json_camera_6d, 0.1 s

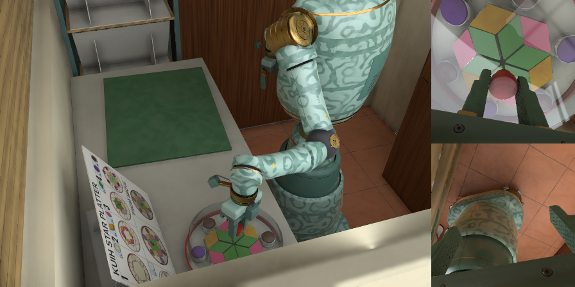R 236 -277 1852, -1 74 67, 56 -55 62, 110. L 58 230 1147, -8 79 61, 66 -41 62, 31. Base. Camera 1034, 0 -74 -67
{"right": {"position": [0.236, -0.277, 1.852], "rotation": [-0.829, -0.380, 0.411, 0.560, -0.549, 0.621], "gripper": 0.110}, "left": {"position": [0.058, 0.230, 1.147], "rotation": [-0.742, -0.457, 0.490, 0.665, -0.414, 0.621], "gripper": 0.031}, "base": [0.000, 0.000, 0.000]}

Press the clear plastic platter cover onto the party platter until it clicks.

{"right": {"position": [0.236, -0.277, 1.853], "rotation": [-0.829, -0.380, 0.412, 0.560, -0.548, 0.621], "gripper": 0.110}, "left": {"position": [0.059, 0.232, 1.150], "rotation": [-0.743, -0.456, 0.490, 0.666, -0.424, 0.614], "gripper": 0.000}, "base": [0.000, 0.000, 0.000]}
